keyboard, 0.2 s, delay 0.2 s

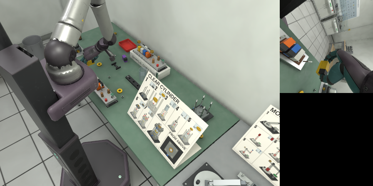R -321 845 1015, -31 84 45, -84 -1 -55, 45, tips 15 15 124, 24 75 125, 6 75 125, -10 42 56, -22 41 51. Base. Camera 1009, 0 75 66, 100 0 0

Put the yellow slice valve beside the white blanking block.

> f34 s1 x15
